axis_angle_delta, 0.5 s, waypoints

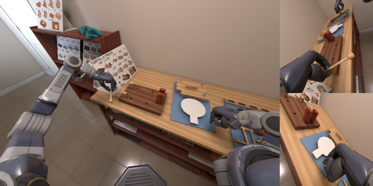R 304 -391 132, -1 0 -100, 100 1 -1, 0, tips 21 44 80, 17 48 124, 6 44 75, -10 40 66, -22 38 59. L 564 140 160, 2 -13 -99, -12 98 -13, 4, tips 15 -38 124, 24 -56 125, 6 -57 125, -10 -43 56, -22 -42 51. Base. Camera 114 -8 572, 70 -6 -72, -9 -100 0

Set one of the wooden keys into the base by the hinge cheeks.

right position: 0.0 0.0 0.0; rotation: -0.99 0.11 -0.04 0.1; thumb: 0.0 -0.1 0.0; index: 0.0 0.0 0.0; middle: 0.0 0.0 -0.1; ring: 0.0 -0.1 0.0; little: 0.0 0.0 0.0
left position: -9.3 0.3 -10.0; rotation: -0.01 0.01 -1.00 35.0; gripper: 0.0; thumb: 0.1 -0.9 -0.3; index: -0.1 0.5 -0.2; middle: 0.0 0.5 -0.2; ring: 0.0 0.1 0.0; little: 0.1 0.0 0.0
base: 0.0 0.0 0.0
